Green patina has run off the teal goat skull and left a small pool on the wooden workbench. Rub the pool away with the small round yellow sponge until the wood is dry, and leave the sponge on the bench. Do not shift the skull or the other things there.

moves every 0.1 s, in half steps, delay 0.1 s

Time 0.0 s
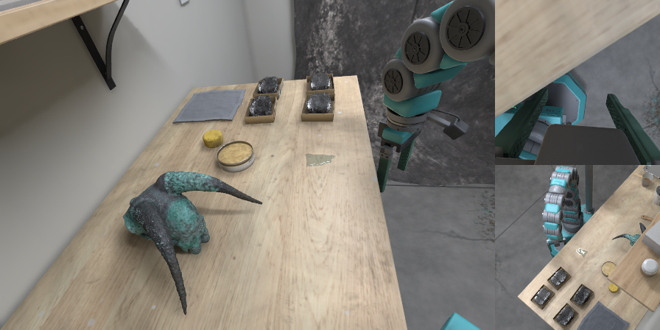C540 R561616358500600500577500563080e576529302

hold
R500494500
R500486500e500488500
R502482501e500482500
R502488501e500486500
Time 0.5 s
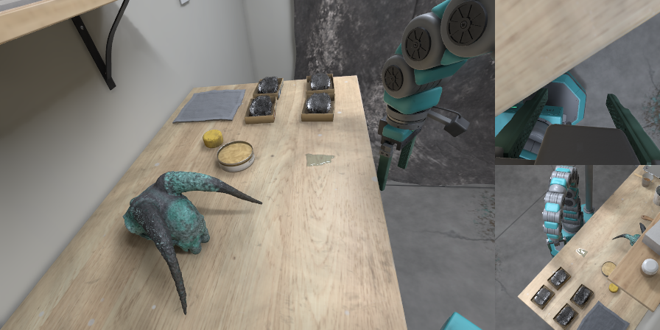C540 R561614358500600500577500563080e576528302

hold
R500500500
hold
hold
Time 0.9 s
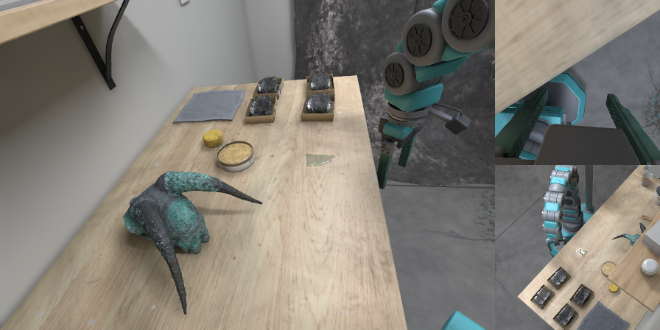C540 R561614358500600500577500563080e576526302

R500484500503498503500
R499464502508498506500
R498440504513496510500
R498420504518494514500
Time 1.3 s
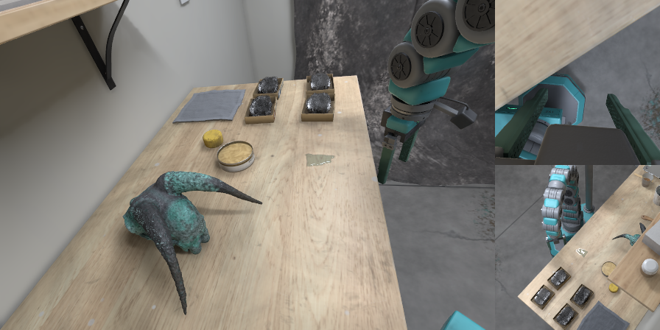C540 R561608359497600504577499564080e578525300

R498406505521494516500
R497400507523494517500
R490398509523494517500
R478402510523494517500
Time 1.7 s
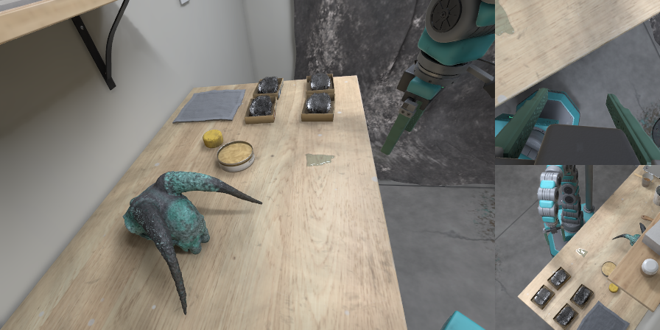C540 R560587360484597520574498568080e587521289

R449418517521494516500
R422444523516494514500
R406472526511496509500
R398492528508498508500
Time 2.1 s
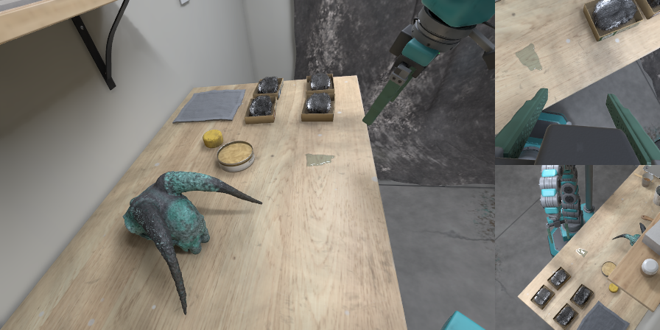C540 R548571363473591532571496570080e588518285

R396502524505498509500
R396504524503498508500
R397504525503498508500
R397506525504498506500
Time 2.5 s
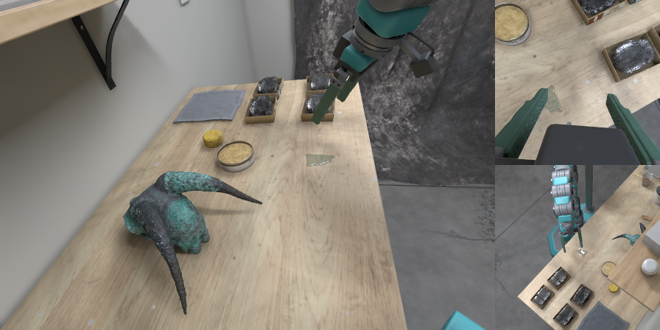C540 R525571369469588535570497571080e576518290

R396504522504498506500
R396504524503498508500
R397504527503498508500
R397504525503498508500
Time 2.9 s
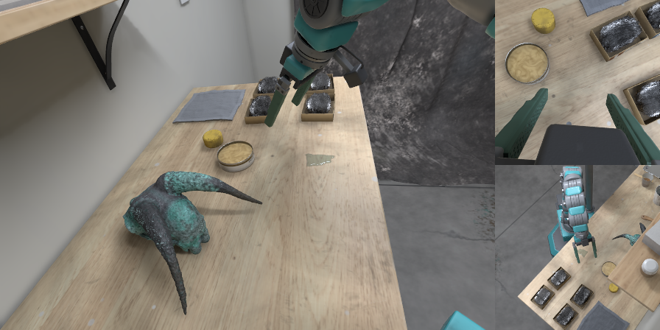C540 R502572374465586536570498572080e562520297

R397506525503498508500
R397502525505496509500
R404504524
R413504519504498506500
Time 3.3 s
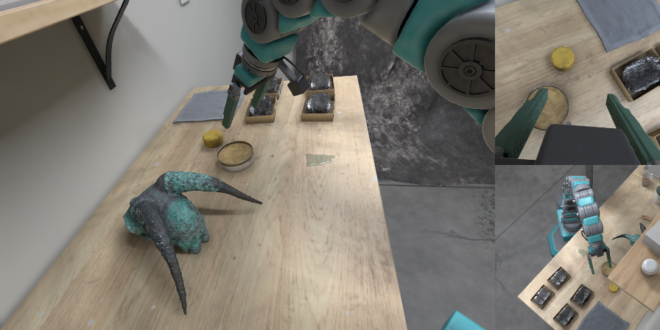C540 R480572379461584538568499573080e548524306

R434504515504498506500
R458502510
R481498505
R496500500501500503500
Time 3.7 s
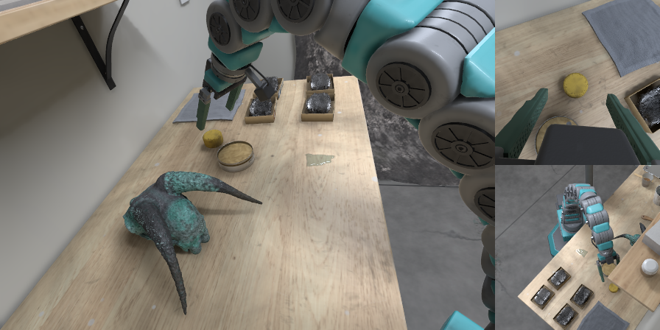C540 R467573382458582539568500574080e538527312

hold
hold
hold
hold
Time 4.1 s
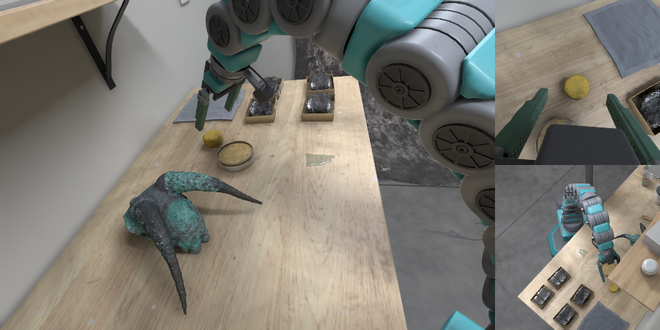C540 R467573382458582539568500574080e538528311

R503496499
R504496500
hold
hold
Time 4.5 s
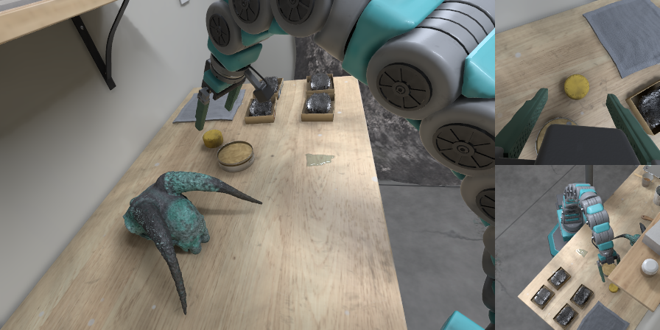C540 R467573382458582539568500574080e538528311

hold
R498508504
R492522508
R485542513
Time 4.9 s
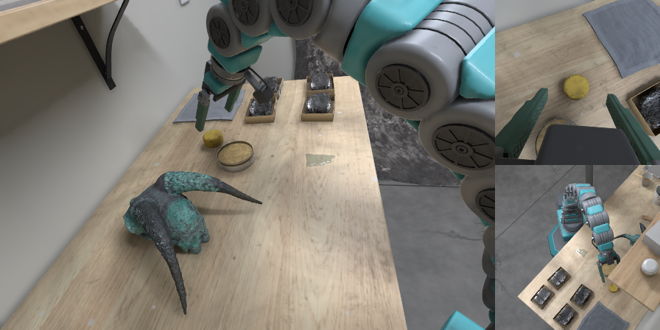C540 R466575382458582539568500574080e538528312

R481554518
R480556520
R484550517
R487536514
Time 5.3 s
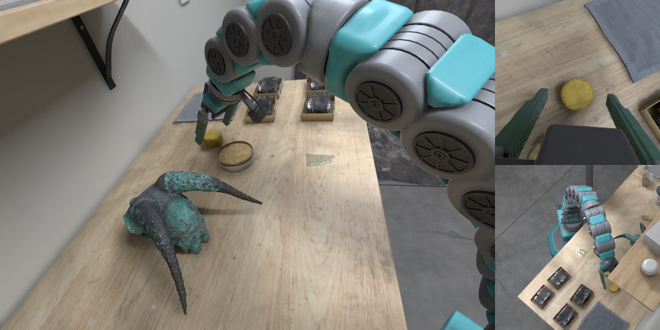C540 R462586386458582539568500573080e534532314

R492524508500500500460
R497510503500500500460
R500502500502500501460
hold
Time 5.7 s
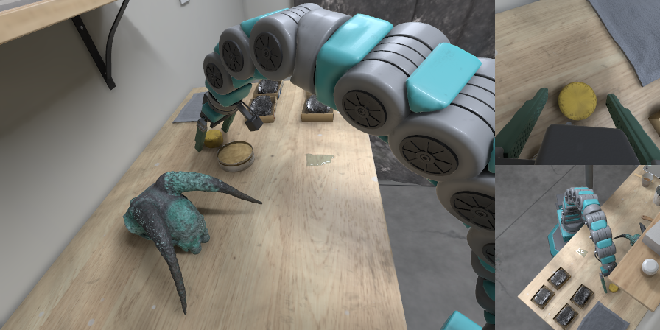C540 R460591388458582539568500574079e531534316

R502498501499500502460
R502498501499500502466
R502498501500500500500
R503498499
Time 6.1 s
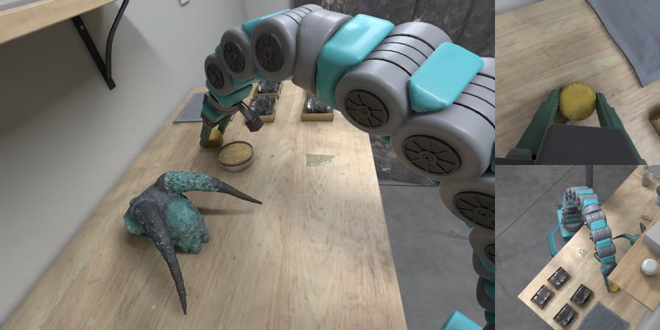C540 R460591388457582539568500574043e532534316

hold
hold
hold
hold
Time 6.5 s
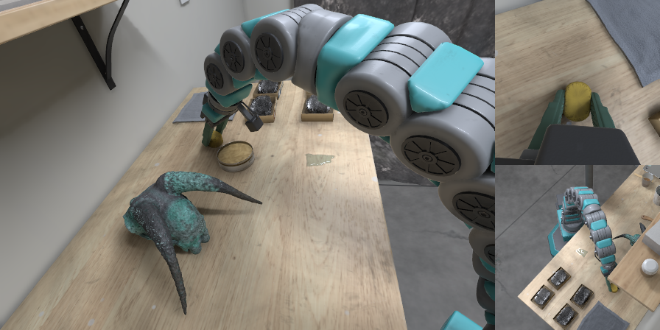C540 R460591388458582539568500574032e532534316

hold
hold
Re504498506
R503490499
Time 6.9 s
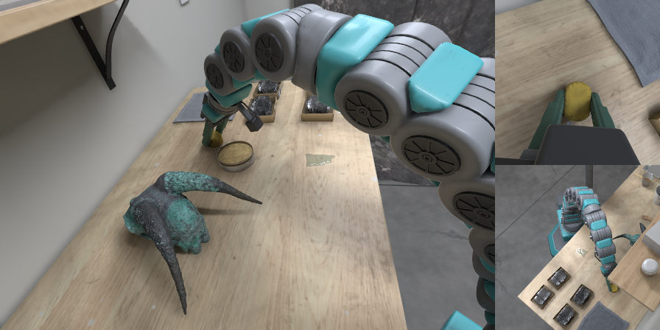C540 R460591388458582539568500574032e532534316

R504476500
R510454498
R515432491
R534432478500504500500
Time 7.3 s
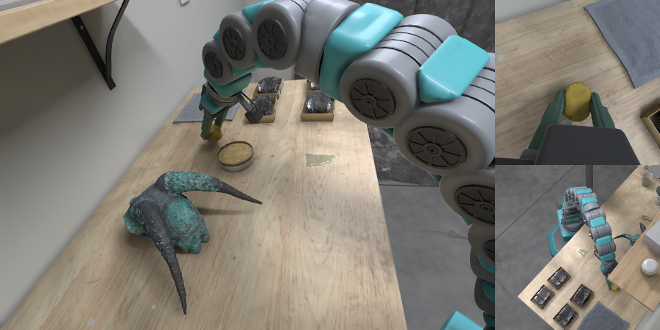C540 R461584387458582539568500574032e533533317

R563456462500508500500
R582478448500510500500
R590494443498512499500
R591500442498512499500
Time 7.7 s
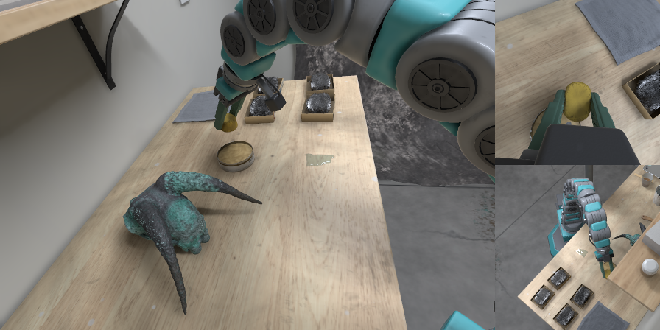C540 R475576378460581542572500569032e542526306

R593498442499512497500
R594502441499510497500
R593506442499510497500
R591508446498510499500
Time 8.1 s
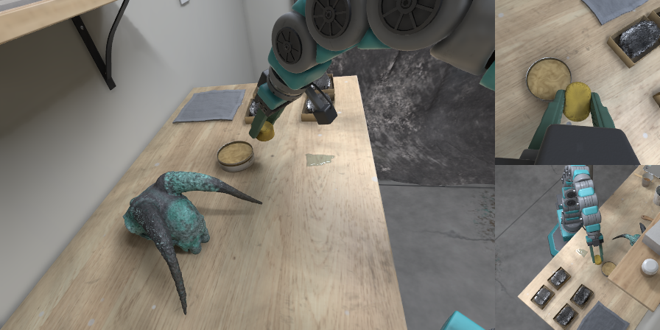C540 R495577366463581545577500563032e557523288

R587516451e569500443
R574520460499504497500e562504457
R552514475e541504470
R532512486e521504483
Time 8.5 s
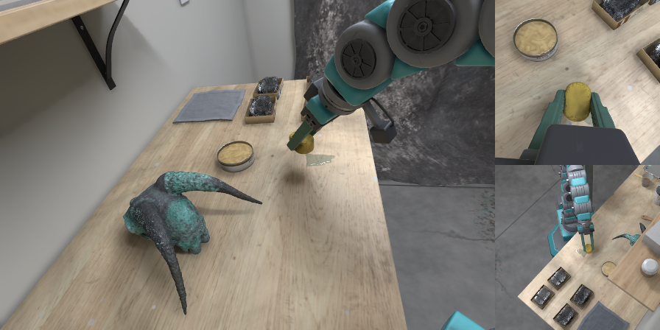C540 R512580356465581547580500560032e572523275

R515506496e508500492
hold
hold
hold
